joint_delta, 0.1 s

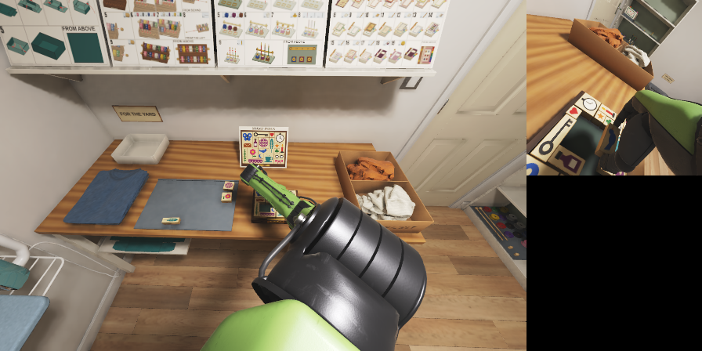R joints 13 30 68 -109 129, 352 -490 92, -2 -3 -100, -80 -59 3, 31, tips 15 15 124, 15 78 125, 6 43 72, -10 40 64. Torso joints 855. Base. Head -52 49. Camera 92 -63 828, 41 -52 -75, -78 -62 0

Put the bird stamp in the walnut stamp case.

R500500502497500497t500502500i500498500m500500500r500500500 B499500499 E501500
